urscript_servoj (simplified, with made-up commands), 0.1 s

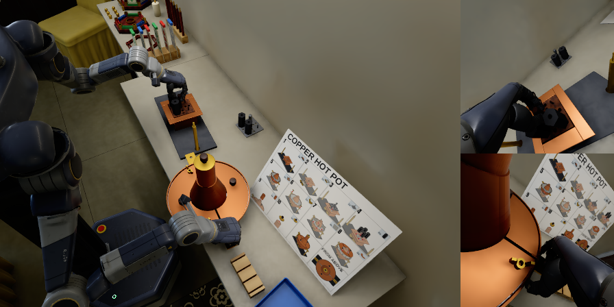R joints 104 45 -104 105 39 -53 8, 426 -353 829, 2 0 -100, 100 0 2, 37, tips 15 11 124, 15 83 126, 7 43 74, -10 40 66, -22 39 60. L joints 69 42 -81 114 28 -81 29, 471 236 921, 0 0 -100, -100 0 0, 1, tips 15 -38 124, 24 -56 126, 6 -52 124, -10 -40 59, -21 -41 53. Torso joints 599. Base. Camera 287 -706 1741, 25 57 -79, 91 -41 -1
right: servoj([1.8077, 0.7939, -1.8073, 1.8380, 0.6759, -0.9319, 0.1448])
right: rq_move(157)
right: set_thumb([0.015, 0.011, 0.124])
right: set_index([0.015, 0.083, 0.126])
right: set_middle([0.007, 0.043, 0.074])
right: set_ring([-0.010, 0.040, 0.066])
right: set_little([-0.022, 0.039, 0.060])
left: servoj([1.2055, 0.7381, -1.4085, 1.9933, 0.4834, -1.4201, 0.5063])
left: rq_move(253)
left: set_thumb([0.015, -0.038, 0.124])
left: set_index([0.024, -0.056, 0.126])
left: set_middle([0.006, -0.052, 0.124])
left: set_ring([-0.010, -0.040, 0.059])
left: set_little([-0.021, -0.041, 0.053])
set_torso([0.599])
set_base([0.000, 0.000, 0.0000])

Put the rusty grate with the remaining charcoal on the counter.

right: servoj([1.8089, 0.7928, -1.8095, 1.8352, 0.6755, -0.9287, 0.1432])
right: rq_move(158)
right: set_little([-0.021, 0.039, 0.060])
left: servoj([1.1374, 0.8062, -1.3423, 2.0098, 0.5409, -1.4813, 0.5471])
left: rq_move(255)
left: set_thumb([0.016, -0.046, 0.121])
left: set_index([0.023, -0.049, 0.123])
left: set_middle([0.006, -0.049, 0.123])
left: set_ring([-0.010, -0.040, 0.058])
left: set_little([-0.021, -0.041, 0.052])
set_torso([0.600])
